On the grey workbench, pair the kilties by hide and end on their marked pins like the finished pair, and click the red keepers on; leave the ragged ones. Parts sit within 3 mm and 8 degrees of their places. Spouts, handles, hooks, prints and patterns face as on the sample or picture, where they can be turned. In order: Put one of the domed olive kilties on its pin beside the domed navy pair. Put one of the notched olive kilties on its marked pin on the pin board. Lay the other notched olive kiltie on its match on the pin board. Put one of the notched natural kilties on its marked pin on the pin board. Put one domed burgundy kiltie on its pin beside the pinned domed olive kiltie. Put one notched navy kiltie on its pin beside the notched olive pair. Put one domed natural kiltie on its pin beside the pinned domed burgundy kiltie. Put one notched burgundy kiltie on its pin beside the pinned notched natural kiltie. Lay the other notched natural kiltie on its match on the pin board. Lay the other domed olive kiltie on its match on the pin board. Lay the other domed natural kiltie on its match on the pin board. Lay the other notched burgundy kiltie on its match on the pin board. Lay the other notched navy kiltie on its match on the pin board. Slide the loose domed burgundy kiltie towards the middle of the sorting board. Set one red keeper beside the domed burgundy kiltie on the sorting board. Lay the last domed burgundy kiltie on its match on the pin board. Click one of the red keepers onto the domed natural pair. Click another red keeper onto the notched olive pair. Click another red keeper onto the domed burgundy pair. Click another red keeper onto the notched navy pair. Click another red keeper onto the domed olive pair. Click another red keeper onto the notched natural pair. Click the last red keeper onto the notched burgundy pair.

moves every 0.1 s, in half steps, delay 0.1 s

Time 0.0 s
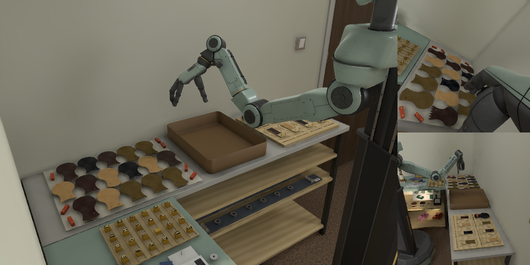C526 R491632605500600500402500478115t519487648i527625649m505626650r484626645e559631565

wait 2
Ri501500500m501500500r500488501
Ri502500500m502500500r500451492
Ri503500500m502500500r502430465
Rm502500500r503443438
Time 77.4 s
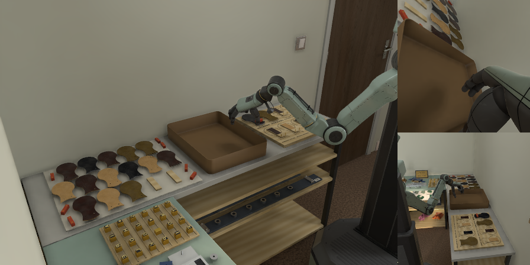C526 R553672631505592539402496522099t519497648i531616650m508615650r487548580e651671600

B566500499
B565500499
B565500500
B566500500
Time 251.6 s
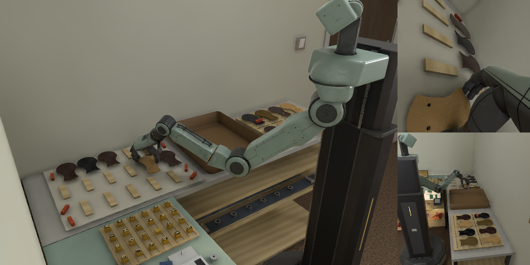C526 R438704604506594535403497524079t520508649i530607650m508606650r487550570e541680554

R503432503r500499505
R510414515500500497500i501500500r500499504
R525408529499498496500
R539416545499498496500r500500502
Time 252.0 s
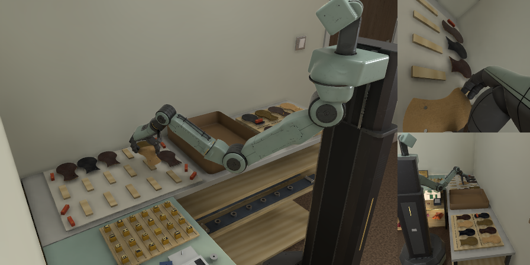C526 R439690605506593535403498523084t519504648i531607650m508607650r487549576e537675556

R554434559500498494500i499499500
R563454570500500494500
R567468574499500496500
R571480579500498494500
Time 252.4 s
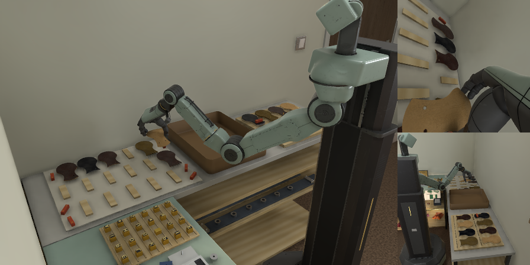C526 R450675618508593535402501522084t519504648i531608650m508607650r487549578e538671565

R572490580500498494500
R571496579499500496500
R571498579500500494500
R571500579500500494500
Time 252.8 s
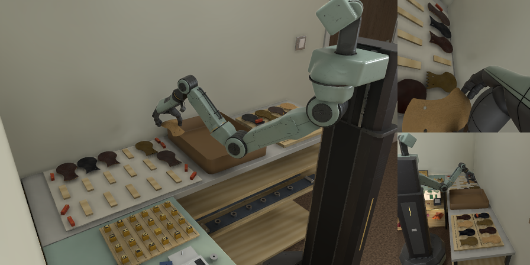C526 R466672636511593535402504521084t519505648i531608650m508607650r487549578e544671576

R571500579500500494500
R571500579500498494500
R567500574
R555500561500500497500
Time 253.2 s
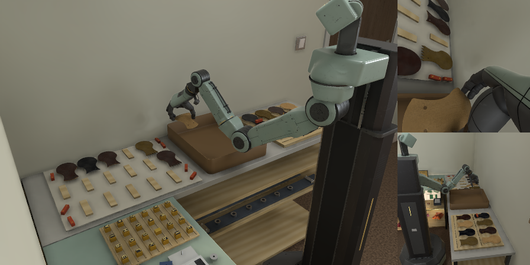C526 R480672651514592535402507520084t519505648i531608650m508607650r487549578e551670586

R541498544500500497500
R521498524
R507500508502500499500
hold
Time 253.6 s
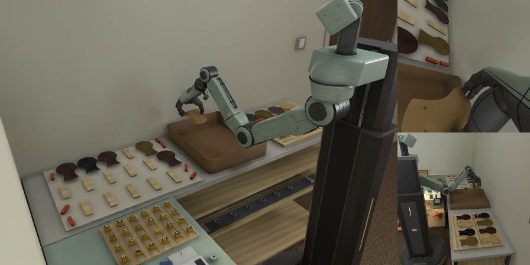C526 R491672664516592535402509519084t519505648i531608650m508607650r487549578e556668592

hold
hold
hold
hold
B496500500
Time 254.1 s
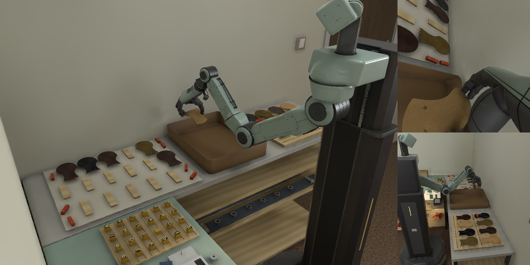C526 R491672664516592536402509519084t519505648i531608650m508607650r487549578e556668592

B490500500
R503498500 B484500500
B479500500
B474500500
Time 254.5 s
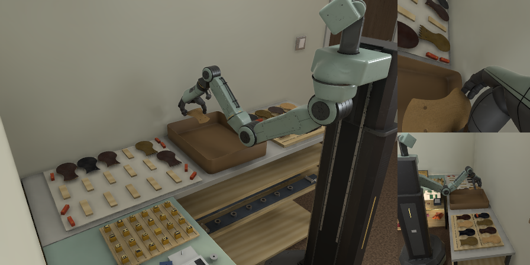C526 R495672667516592536402510519084t519505648i531608650m508607650r487549578e559668594

B470500501
B465500501
B461500501
B456500501
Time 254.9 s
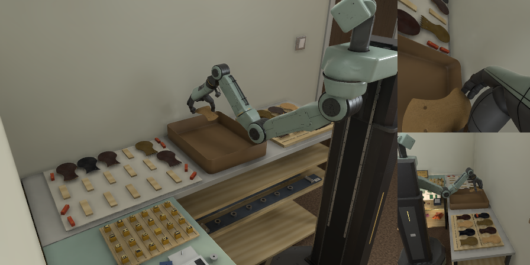C526 R507672674516592536402510519084t519505648i531608650m508607650r487549578e571668601

B452500501
B449500501
B447500501
B444500501
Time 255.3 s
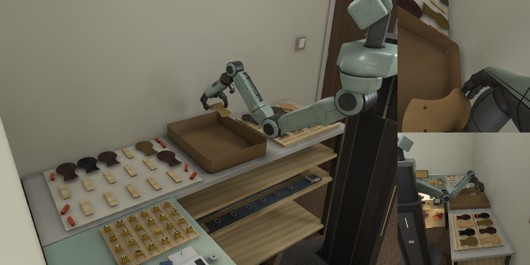C526 R526672685516592536402509519084t519505648i531608650m508607650r487549578e588668612

B441500501
B439500502
B437500502
B436500501
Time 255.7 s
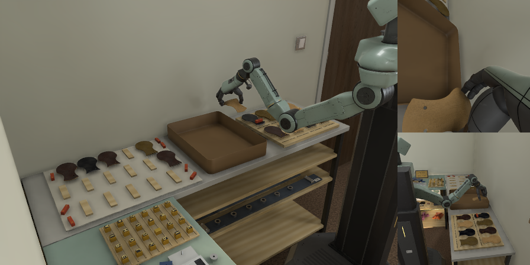C526 R548672699516592536402509519084t519505648i531608650m508607650r487549578e610668626

B435500501
B435500501
B436500501
B436500501
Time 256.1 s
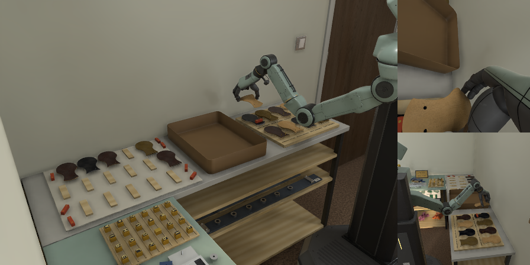C526 R572672714516592536402509518084t519504648i531608650m508607650r487549578e635668641

B437500502
B439500502
B441500501
B443500501
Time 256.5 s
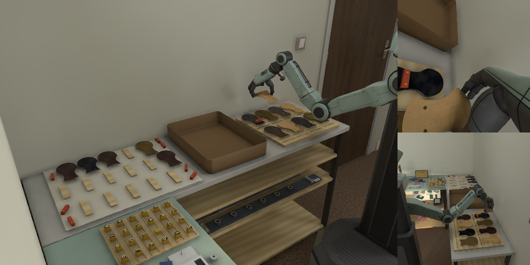C526 R595672729515592536402509518084t519504648i531608650m508607650r487549578e658668656

B446500501
B449500501
B452500501
B455500501
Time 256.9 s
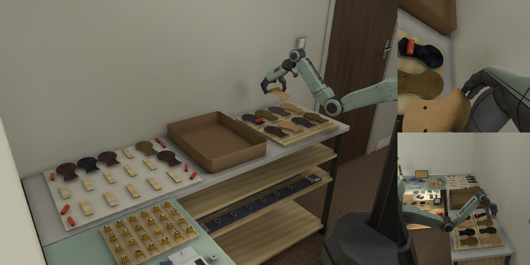C526 R615672741515592536402509518084t519505648i531608650m508607650r487549578e679668669

B460500501
B464500501
B469500500
B473500500
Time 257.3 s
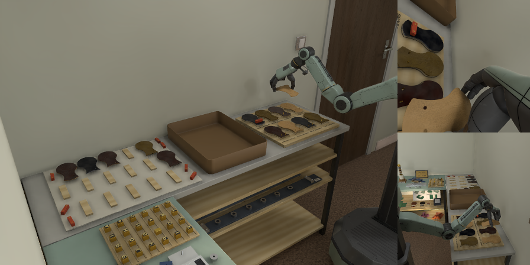C526 R629672750515592536402509517084t519504648i531608650m508607650r487549578e694668678

B478500500
B483500501
B489500500
B494500500
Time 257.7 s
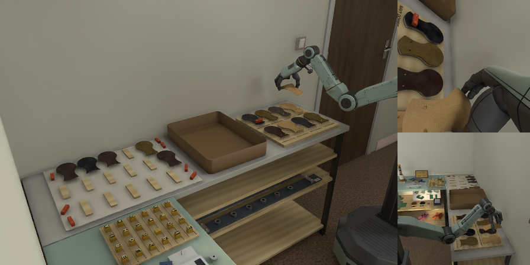C526 R637672755515592536402509517084t519504648i531608650m508607650r487549578e703668684

hold
hold
hold
hold
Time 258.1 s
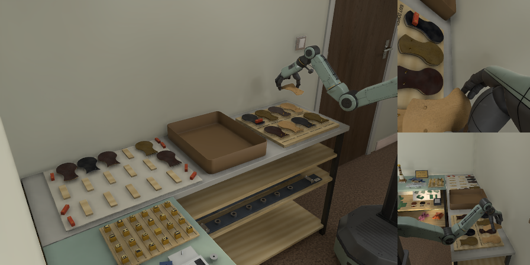C526 R637672755515592536402509517084t519505648i531608650m508607650r487549578e704668685

R511516506497502503500
R520536514494502505500
R519560516492504507500
R512576511491506508500
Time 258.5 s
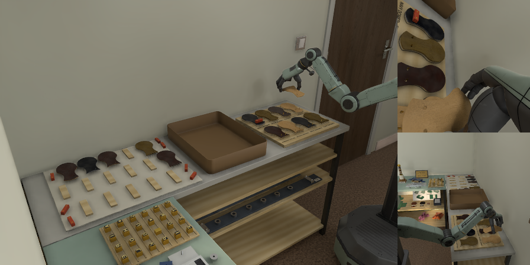C526 R640677757513593533402507518084t519505648i531608650m508607650r487549578e706670685

R505580503492504507500
R503574500494502505500
R503558500
R501538502
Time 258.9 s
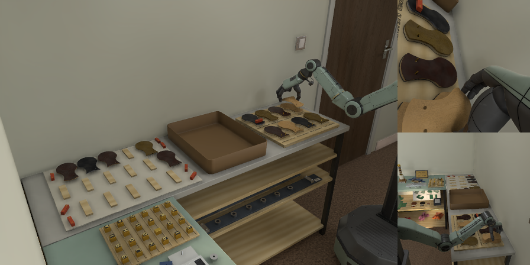C526 R641695758510596527402505521084t519505648i531608650m508607650r487549578e712678682

R500518500
hold
hold
hold
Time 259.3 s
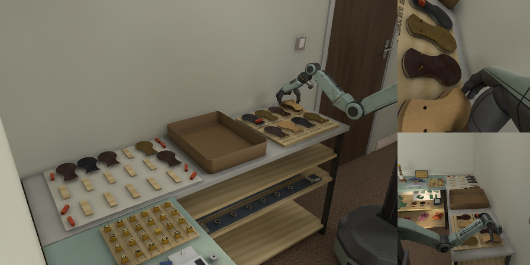C526 R641698758510596527402504521084t519505648i531608650m508607650r487549578e714680681

hold
R499500498
hold
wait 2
R502502499500502500500
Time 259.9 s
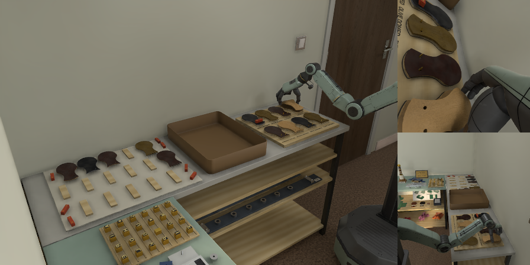C526 R641698758510596527402504521084t519505648i531608650m508607650r487549578e713680681

R502504499
R502508499500502500500
R502510499
R500510500
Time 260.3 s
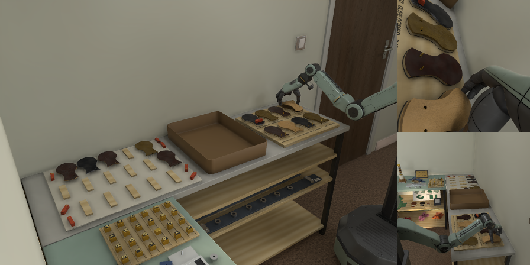C526 R641700758511596527403504522084t519505648i531608650m508607650r487549578e714680680

R500510500
hold
hold
R500502500
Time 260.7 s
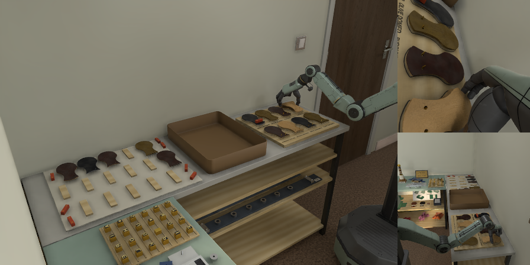C526 R641701758510596527403504522084t519505648i531608650m508607650r487549578e714681680

hold
hold
R501504502503500503500
R500508503508498506500t500501500i500499500
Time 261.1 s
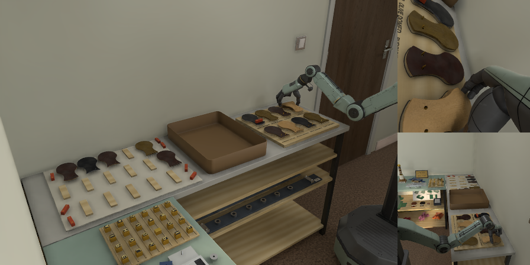C526 R641701758510596528403504522084t519505648i531608650m508607650r487549578e714681680

R498508501511498506500t500499500i500501500
R500506500509500508500m500501500
R498504501505500503500t500499500i500502500m500502500
R498496501t500499500m500502500
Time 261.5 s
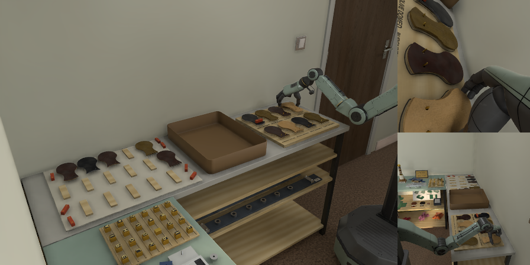C526 R641702758504594534402497521087t519503648i531609650m508608650r487549578e717685677

R500482500t500497500i500503500m500503500
R500466500t500498500i500502500m500502500
R497444497t500495500i500505500m500504500
R492426494m500505500r500500501
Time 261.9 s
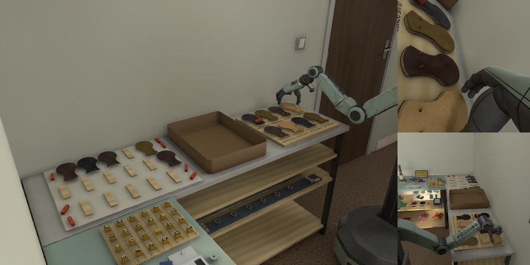C526 R640697758505594534402497521093t519500648i531612650m508611650r487549578e716684678

R475418487503500500500i500502500
R455420475t500500501r500500501
R436432463r500500501
R425450456502500499500
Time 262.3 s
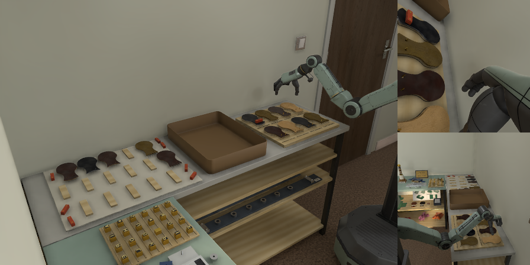C526 R633679754504593536402496521100t519496649i531615650m508615650r487549579e709677680

R417466453t501501500
R413476451503500500500
R412486450
R413494448
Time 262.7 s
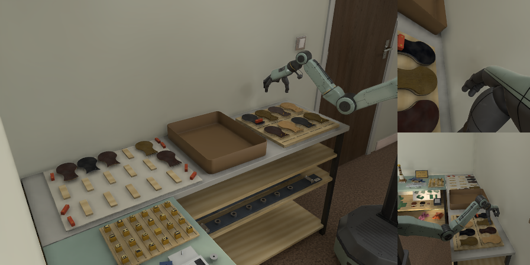C526 R617673745505593537402497521099t519497649i531615650m508615650r487549579e697669677

R414496450504498502500
R418500452
R432500461501500502500
R450500472
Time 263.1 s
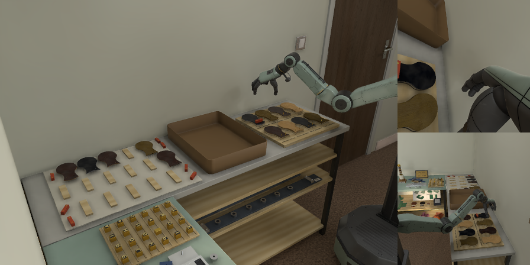C526 R596672732505592538402497521099t520497649i531615650m508615650r487549579e687663670

R474500485
hold
hold
hold
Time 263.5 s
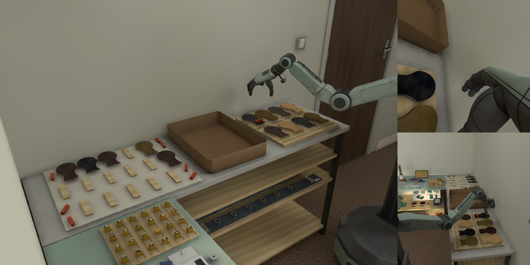C526 R591672730505592538402497521099t520497649i531615650m508615650r487549579e683660668

hold
B502500500
B506500500
B510500500
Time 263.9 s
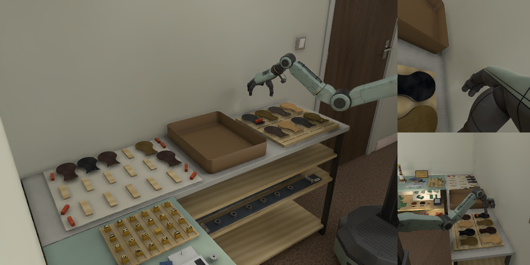C526 R591672729505592538402496521099t520497649i531615650m508615650r487549579e683660668

B515500500
B519500500
B523500500
B527500500
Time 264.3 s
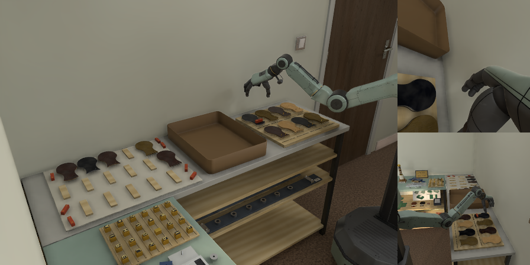C526 R584672725505592538402496521099t520497649i531615650m508615650r487549579e678660664

B531500499
B534500499
B538500499
B541500500
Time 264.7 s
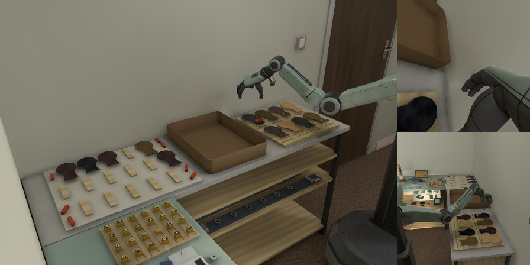C526 R573672718505592538402496521099t520497649i531615650m508615650r487549579e667660657

B545500500
B548500500
B550500499
B553500499
